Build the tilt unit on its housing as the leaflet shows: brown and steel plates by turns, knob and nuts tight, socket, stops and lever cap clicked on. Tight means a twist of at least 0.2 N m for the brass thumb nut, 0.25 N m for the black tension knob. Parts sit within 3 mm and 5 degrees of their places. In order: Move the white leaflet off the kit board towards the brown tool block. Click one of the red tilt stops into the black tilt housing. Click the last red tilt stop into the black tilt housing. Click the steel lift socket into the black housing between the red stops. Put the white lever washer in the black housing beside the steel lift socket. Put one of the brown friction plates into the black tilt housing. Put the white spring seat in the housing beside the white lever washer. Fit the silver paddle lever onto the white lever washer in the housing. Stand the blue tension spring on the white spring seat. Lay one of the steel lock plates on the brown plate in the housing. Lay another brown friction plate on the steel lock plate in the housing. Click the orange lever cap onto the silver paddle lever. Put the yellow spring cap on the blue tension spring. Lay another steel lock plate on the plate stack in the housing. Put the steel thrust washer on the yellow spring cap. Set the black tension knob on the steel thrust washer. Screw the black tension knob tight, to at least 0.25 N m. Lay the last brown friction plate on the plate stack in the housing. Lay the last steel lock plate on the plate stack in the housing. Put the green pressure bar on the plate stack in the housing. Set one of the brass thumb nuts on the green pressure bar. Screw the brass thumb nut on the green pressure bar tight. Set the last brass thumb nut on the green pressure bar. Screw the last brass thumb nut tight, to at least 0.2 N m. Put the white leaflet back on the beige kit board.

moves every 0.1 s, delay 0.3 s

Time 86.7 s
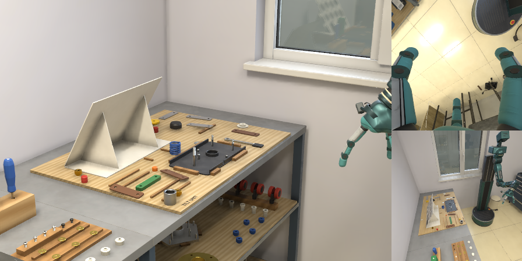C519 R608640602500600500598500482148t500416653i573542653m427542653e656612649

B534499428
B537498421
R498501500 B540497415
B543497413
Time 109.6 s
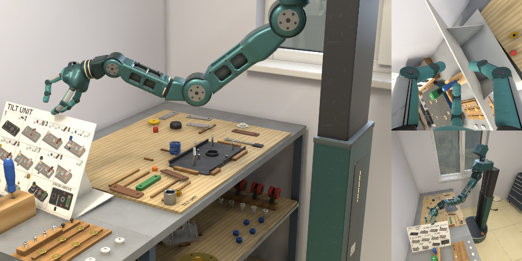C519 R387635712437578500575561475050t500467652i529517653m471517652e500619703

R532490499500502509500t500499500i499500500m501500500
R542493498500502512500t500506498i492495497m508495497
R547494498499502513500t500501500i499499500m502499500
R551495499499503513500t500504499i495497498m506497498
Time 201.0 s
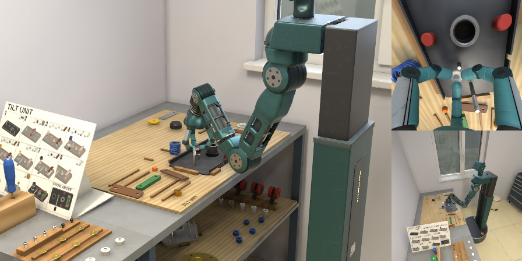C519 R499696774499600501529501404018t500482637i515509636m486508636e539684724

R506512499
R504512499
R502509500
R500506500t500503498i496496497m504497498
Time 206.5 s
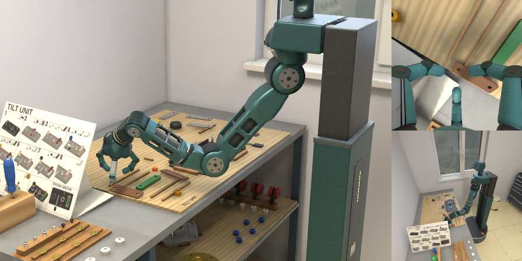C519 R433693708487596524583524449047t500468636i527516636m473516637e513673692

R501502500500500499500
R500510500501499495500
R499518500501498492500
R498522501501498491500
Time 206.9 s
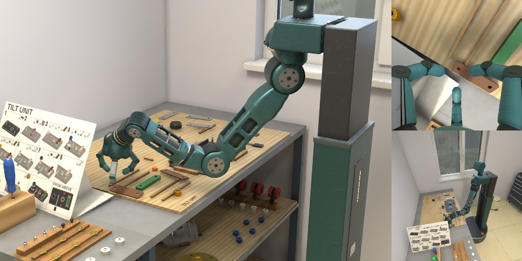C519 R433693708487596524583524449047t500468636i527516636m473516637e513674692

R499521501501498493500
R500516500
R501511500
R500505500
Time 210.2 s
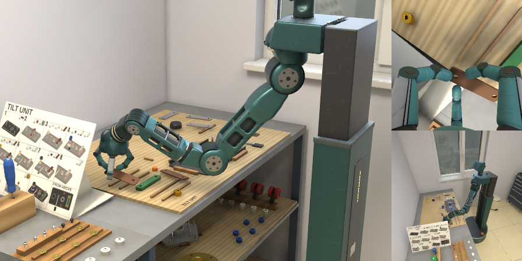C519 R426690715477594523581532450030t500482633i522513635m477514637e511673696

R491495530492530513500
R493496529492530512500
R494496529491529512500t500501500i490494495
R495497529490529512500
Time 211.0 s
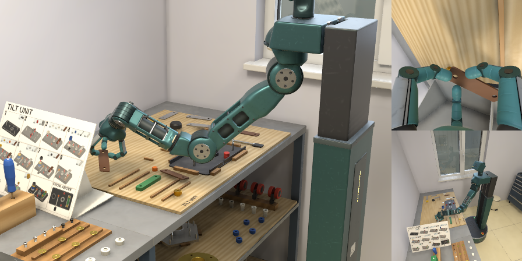C519 R418685742461588528495529404030t500482633i522513635m477514637e502664703

R500498527490529512500t500499500i491495495
R501498527489529512500m512493492
R503498527489529511500
R504498527489529511500
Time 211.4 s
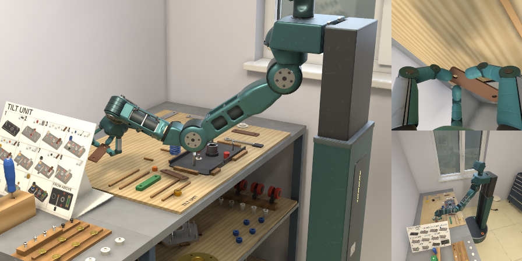C519 R418684754459585532452510413030t500482633i522513635m477514637e496656709

R504498527489529512500t500501499i490494495
R505498526489529512500m513493491
R506498526489529512500
R507498526489529512500
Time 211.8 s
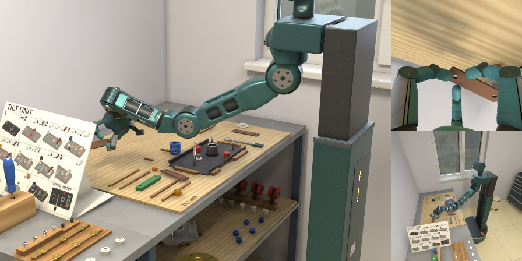C519 R420684765459584536420487441030t500482632i522513635m476514637e492647717

R508498525489529512500
R509498525489528512500
R510499525488528513500
R510499524489529513500
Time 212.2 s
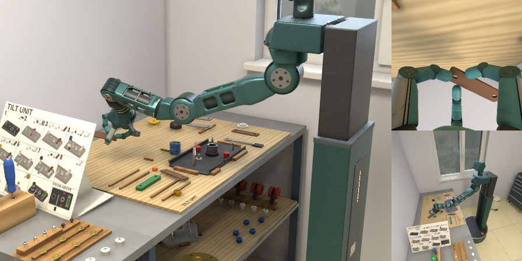C519 R422683775460583540408467477030t500482632i522513635m476514637e490638725

R510498524489529513500
R511498523489528513500
R513498524489528513500
R514499523490528513500
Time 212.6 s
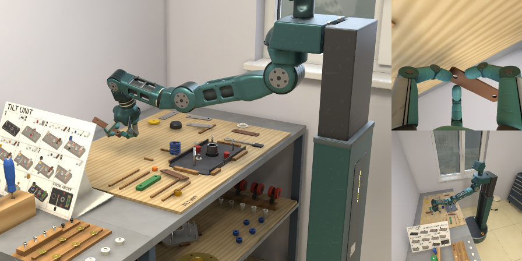C519 R427683786462582543418449527030t500482632i522513635m476514637e492632735

R514498522490529513500
R515499521490529513500
R515498521490528513500
R516499521490528513500
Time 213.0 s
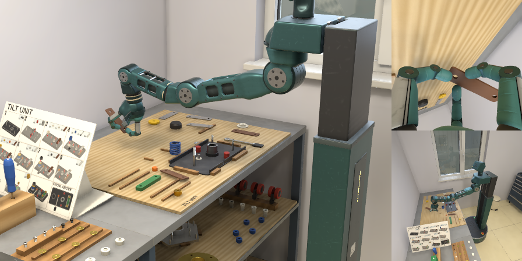C519 R432682795465582545443443560030t500482632i522513635m476514637e497633743

R517499521490529514500
R518499520491529514500
R519499518491529513500
R519499517491529513500
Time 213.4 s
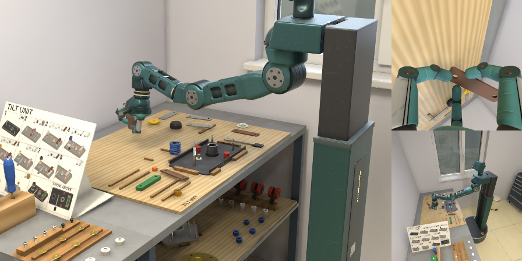C519 R439682803469582547485447583030t500482632i522513635m476514637e504637750

R520499517491528514500
R521500517491528513500
R523499516492529513500
R523499514492530513500
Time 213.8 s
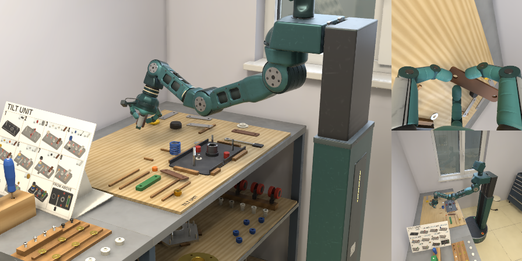C519 R448681812474583548536462585030t500482632i522513635m476514637e512645753

R524499513492530513500
R524499512492529513500
R525500512492529512500
R526500511492530512500
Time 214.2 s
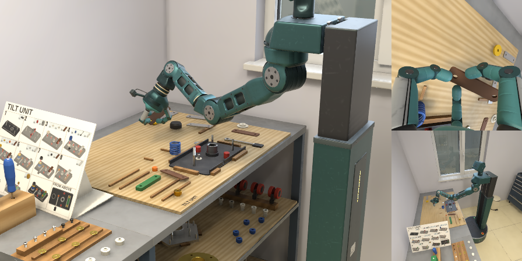C519 R457681817478585548571480568030t500482632i522513635m476514637e520654754

R528500509493530511500
R529500507493530511500
R530500505492530510500
R532501503491531510500
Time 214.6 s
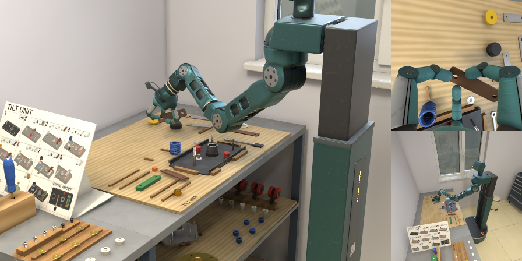C519 R468681822484587546595500532030t500482632i522513635m476514637e528661752

R534502500491531509500
R537503497491530508500
R540504492489529506500
R545506487486528504500
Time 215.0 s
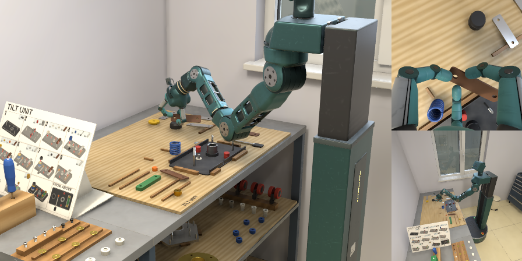C519 R482681823490591541598516487030t500482632i522513635m476514637e534667750

R546508481484523501500
R544511474482515498500
R540513470481504496500
R535515467481494496500
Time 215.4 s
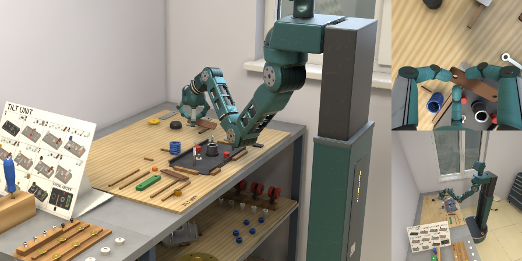C519 R500684817497597526584516448030t500482632i522513635m476514637e540672747

R525513473484491497500
R512507486
hold
R499500500499499499500
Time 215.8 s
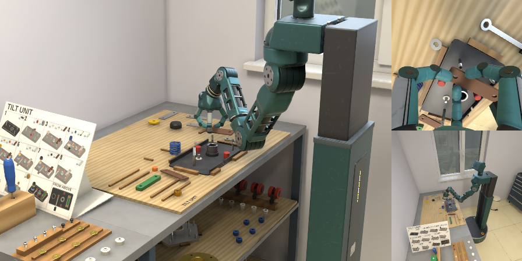C519 R515690804502600500585498447030t500482632i522513635m476514637e547674747

hold
hold
hold
R501502506496501507500
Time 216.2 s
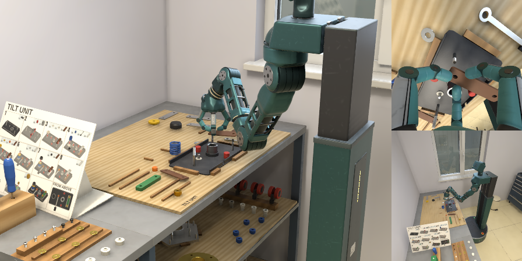C519 R515690804502600499586497448030t500482632i522513635m476514637e547674748

R501505512493503514500
R502507513493503514500
R501507510494502511500
R500506505497501506500
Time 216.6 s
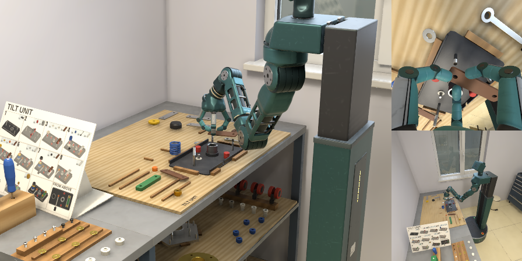C519 R515691806493600494585502447030t500482632i522513635m476514637e550673749

R500505501
R499505500
R500505500
hold
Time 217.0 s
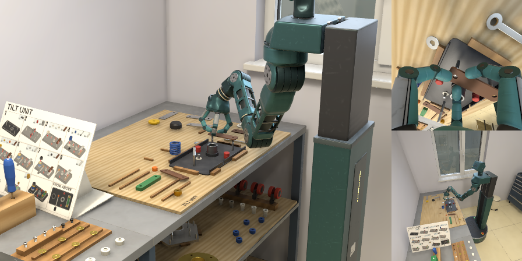C519 R515694808483598488583508445030t500482632i522513635m476514637e553673750

hold
R500500500
hold
R500501500
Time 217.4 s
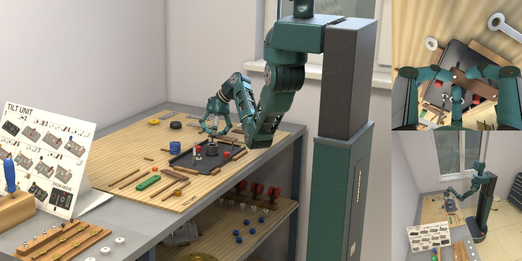C519 R515695808483598489583508445030t500482632i522513635m476514637e553673750

R500508500
R500515500
R500518499
R500515500
R500509500
R500503500
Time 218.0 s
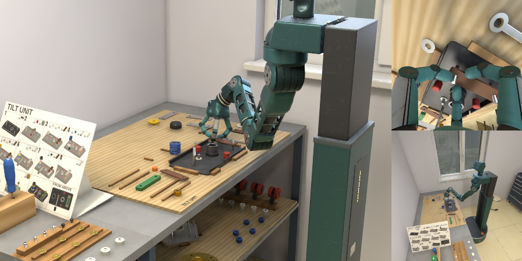C519 R515700808483598489583508445030t500482632i522513635m476514637e553675748

hold
hold
hold
Rt500497502i493496497m509495494
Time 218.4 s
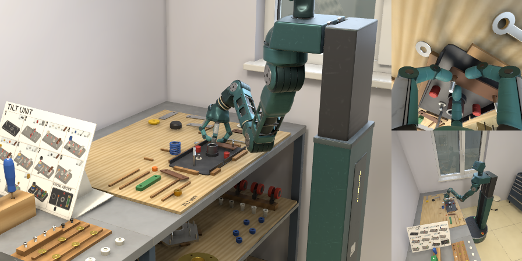C519 R515702808483598489583508445030t500482632i522513635m476514637e554676747

Rt500492503i499500500m503498497
Rt500489504i504502502m498501499
Rt500491503i505503502m497501499
Ri505503501
Ri502501500
hold
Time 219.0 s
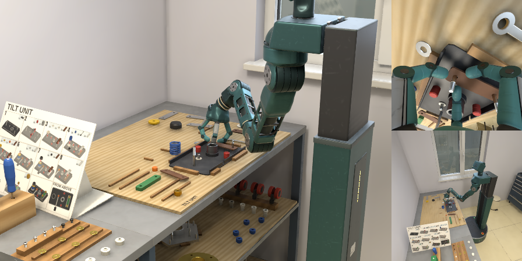C519 R515702808483598489583508445040t500471636i525514636m475514636e554676747

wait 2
R500489500
R500478500
R499471500
R497471499500499500500
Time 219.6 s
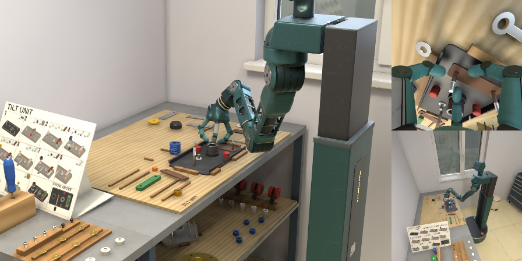C519 R515702808483598489583508445044t500469637i527515636m474515637e553675748

R487469495501497498500
R475469491503494496500
R464473487504491494500
R459478483505490493500
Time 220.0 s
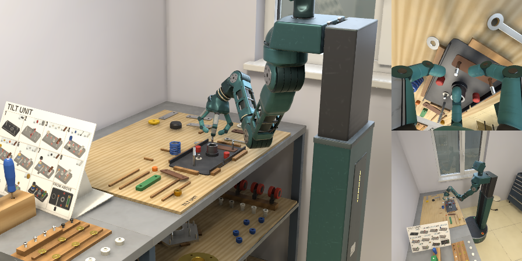C519 R514690808483598489584508446044t500470637i527515636m474515636e551671752

R457481480506490493500
R460482480506490493500
R470481484505492495500
R480481489503495497500
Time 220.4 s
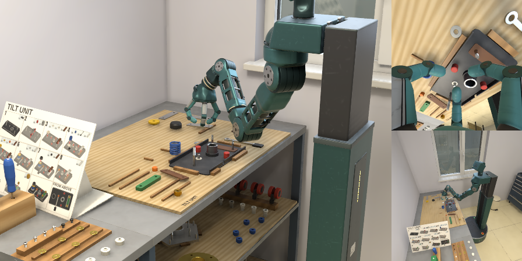C519 R500680802493600494590504457044t500470637i527515636m474515636e538666753

R490488494501497499500
R497495498
hold
hold
